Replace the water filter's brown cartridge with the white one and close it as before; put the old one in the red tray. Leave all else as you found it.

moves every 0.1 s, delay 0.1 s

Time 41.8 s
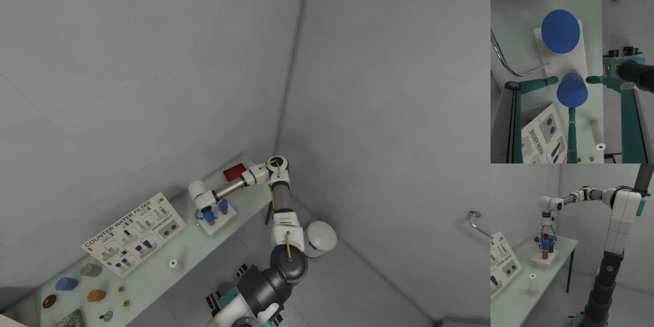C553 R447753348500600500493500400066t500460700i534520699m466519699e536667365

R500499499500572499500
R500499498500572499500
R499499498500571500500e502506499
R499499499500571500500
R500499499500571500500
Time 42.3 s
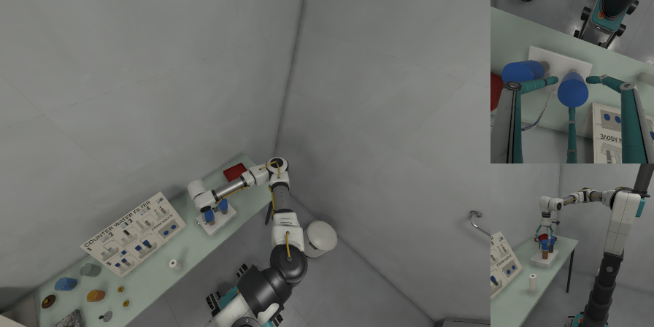C553 R448752347500600500407501462066t500460700i534520699m466519699e536668365

R500499499500572500500e504506499
R500499498500572500500
R500499499500570500500
R500499499500561500500
R500499499500550500500t500503500i498499500m502499500
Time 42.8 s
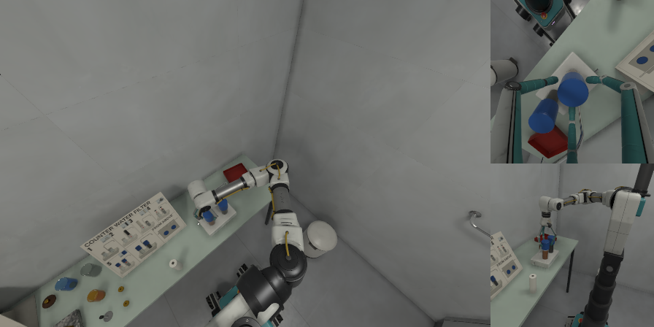C553 R448753347500600500425501566066t500460700i534520699m466519699e537672365

R499499498500531500500t500505500i496498500m504498500e502500500
Rt500505500m504498500
Rt500505500i496498500m504498500
R500498499t500504499i495497499m505497499
Rt500518495i477487494m522487494
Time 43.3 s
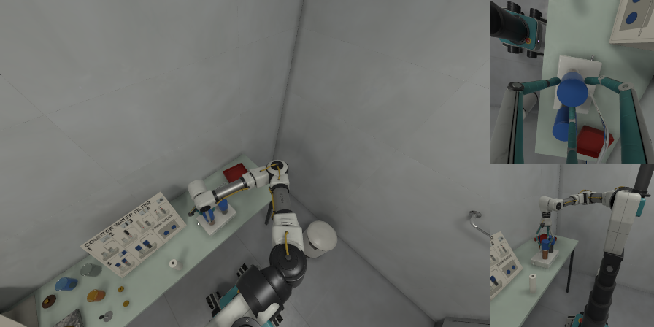C553 R447753347500600499462501593057t500466700i531518699m470517699e537673365

R500498499501498500500t500531490i461477485m537479485
R500498499501485500500t500531490i460477484m537479485
R500498499500470500500t500526492i466479487m532482488
R500498499500452500500t500523494i470480490m529484490
R500498499500439500500t500521495i473481491m526485492
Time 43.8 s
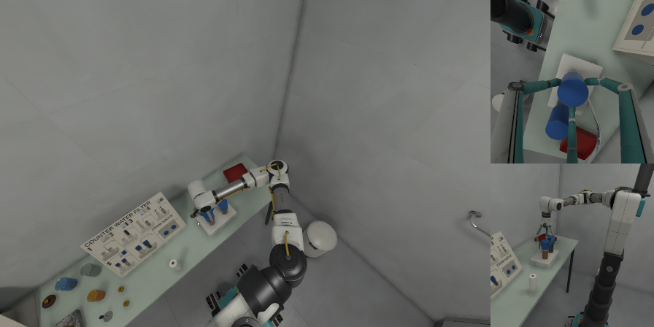C553 R448753347500600500442501581051t500469698i529518699m473515699e537672365

R500498499500431500500t500520495i474482491m525486492e501492501
R500498498500429500500t500518496i475483492m524487493
R500498498500428500500i476483493m523487493
R500498498500428500500t500517496e500492501
R500498498500428500500i477483493m523488493
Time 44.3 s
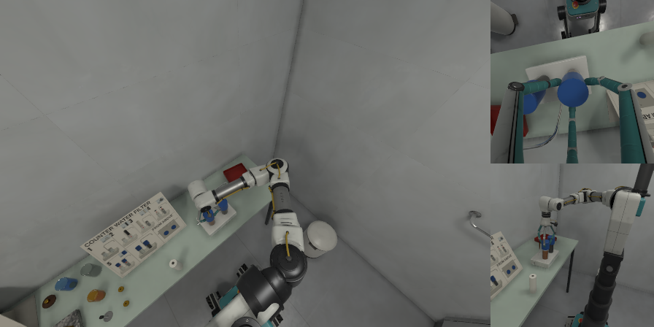C553 R448753348500600500401500489052t500468698i529518699m472516699e537670365

R500498498501429500500t500516496i478483493m522488493
R501498498501429500500
R501498498501428500500e501493500
R501498498500428499500t500517496i476482492m524488493
R501498498500428499500
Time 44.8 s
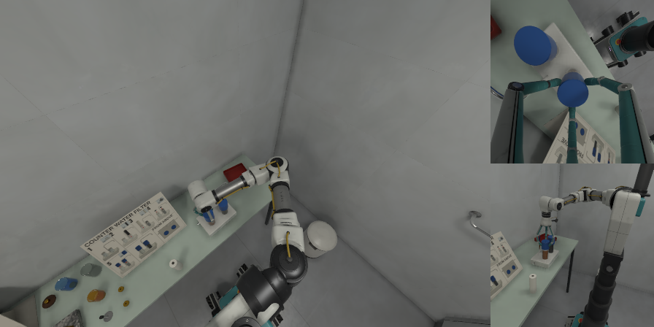C553 R447753348500600500466500406052t500468698i529518699m472516699e537668365

R501498498500429500500e502491501
R502498499500429500500
R502498499501428500500
R502498499501428500500
R502498499501428500500t500519496i477482492m526488492
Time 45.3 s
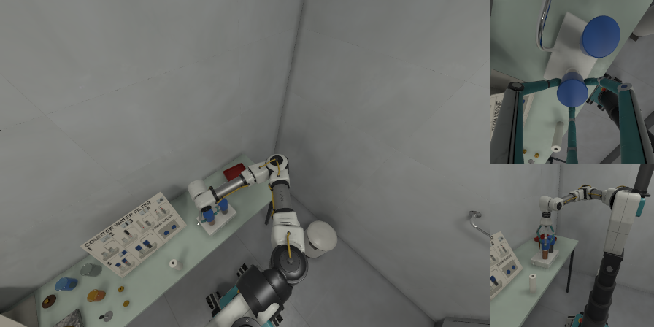C553 R448752347500600500570500428052t500468698i528518699m472515699e536664366

R501498500500430500500e500494500
R501498500500439500500
R501498500500450500500t500514497i483487495m519492495
R501498500500469500500t500505499i494495499m506497499
Rt500499500i501500500m499500500
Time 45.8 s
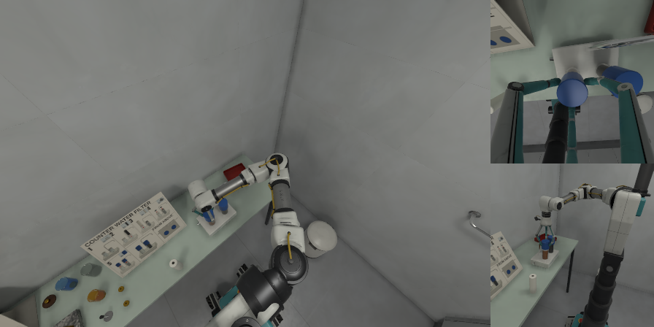C553 R448753348500600499599500515052t500467699i529517699m472515699e536662366

Rt500499500i501501500m499501500
Rt500499500i502501500m499502500
Rt500499500i502501500m499502500
Rt500497500i503502500m497502500
hold
hold
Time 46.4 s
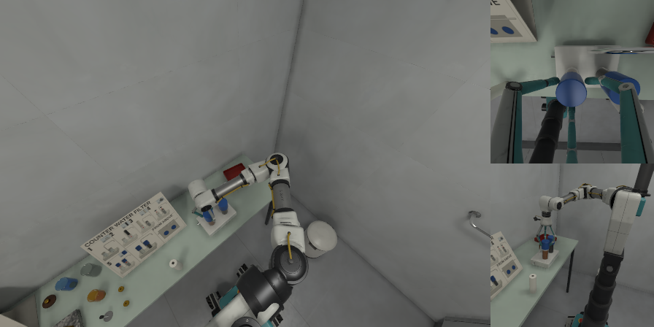C553 R448752348500600499598500521060t500463699i531519699m468517699e536662366

Ri501500500m499502500
Ri501500500m499502500
Rt500499500i502500500
hold
Ri501500501
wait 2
R500499498501514500500t500500501
R500499498501531500500e502500500
R500499498500550500500
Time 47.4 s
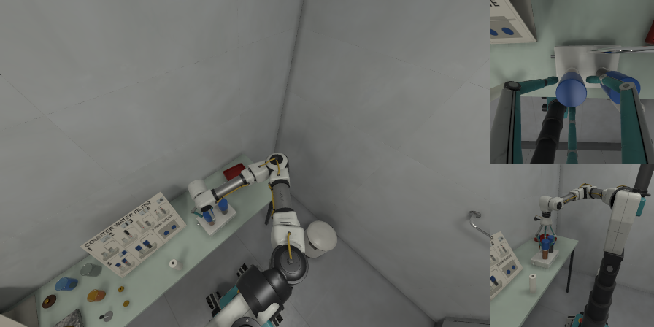C553 R447752348500600500599500517066t500460699i535520700m466519699e536662366

R500499499500561500500
R500499499500568500500
R500499499500571500500e504504500
R500499498500572500500
R499499498500572500500
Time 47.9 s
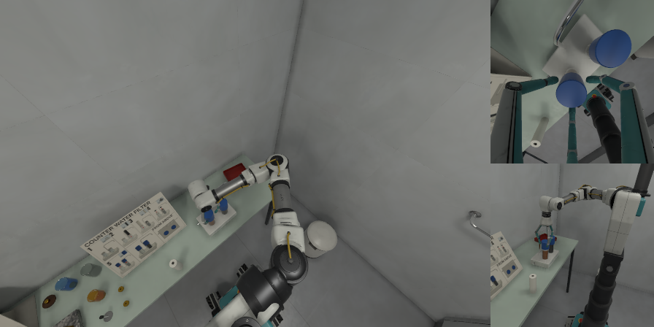C553 R448752348500600500573500432066t500460700i535520700m466520699e536664365

R499498498500571500500
R499499499500571500500e501506499
R500499499500571499500
R500499499500572500500
R500499498500572500500e501507499
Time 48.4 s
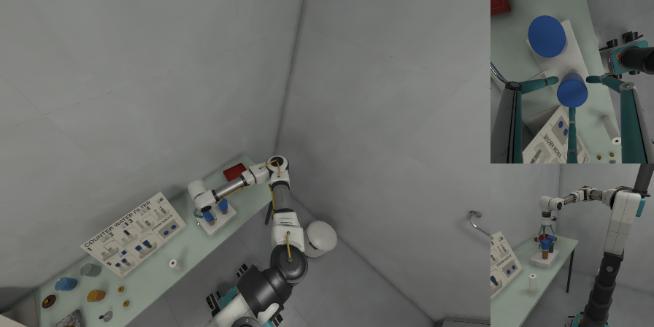C553 R447752348500600500471500404066t500460700i535520700m466520699e536666365

R500499498500571500500
R500498499500571500500
R500499499500571500500e503507499
R500499499500572500500
R499499499500572500500e501505499
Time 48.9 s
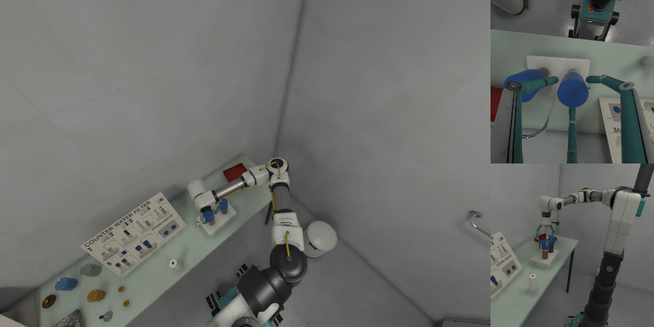C553 R448752348500600500401500483066t500460700i535520700m466520699e537669365

R500499498500572500500
R500499498500570500500
R500499499500561500500e503506499
R500499499500549500500t500503500i497499500m502499501
R499499499500531500500t500506500i495498500m504498501
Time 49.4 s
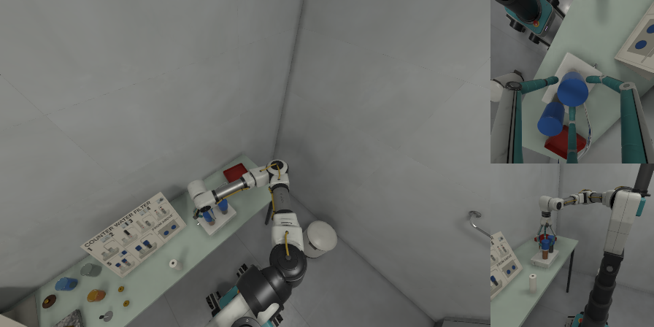C553 R448752348500600500439501579066t500460700i535520700m466520699e537672365

Rt500506500i495497500
Rt500502499i498499499m502499499
Rt500510498i488493497m512493497
Rt500519495i476486493m523487493
Rt500528492i465480488m533481489
Rt500525493i469482489m530483490
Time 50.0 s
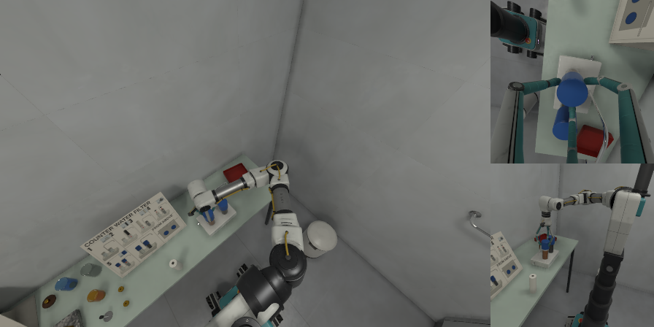C553 R447752347500600499462501593052t500468699i529517699m472516699e537673365

R500498499500498500500t500522494i472484491m527484491
R500498499500485500500t500520495i475485492m524485492
R500498499500470500500t500518496i477486493m522486493
R500498499500451500500m521487494e501493501
R500497499500439500500t500517496i478486494m521488494
R500497499500432500500
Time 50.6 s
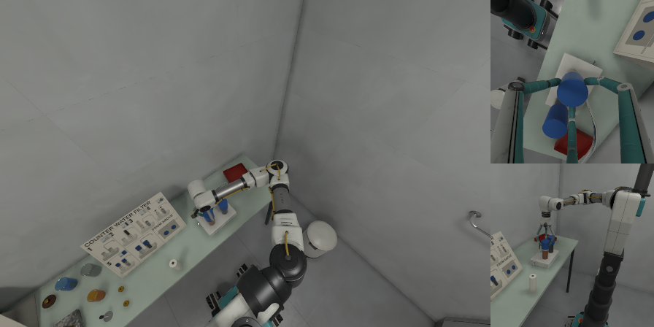C553 R447752348500600499435501576052t500468699i529517699m472516699e537672365

R500497498500429500500t500516496i479487494e501492501
R500497498500428500500
R500497498500428500500
R501497498500429500500e502491501
R501497498500429500500
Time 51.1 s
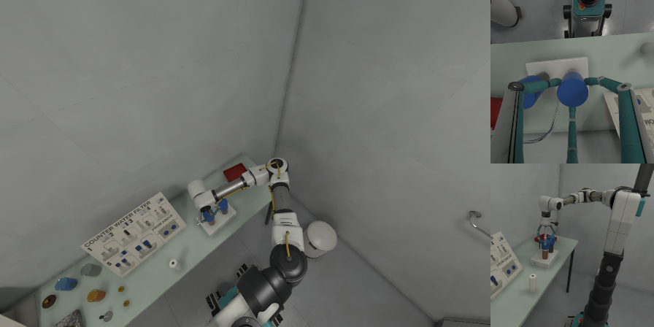C553 R448752347500600500403500478052t500468699i529518699m472517699e537669365

R501497498501428500500
R501497498501428500500t500515497i480486494m520488494
R501496498500428500500e502491501
R501496499500429500500e500491500
R501496499501428500500t500515497i482486494m521489494e500492500
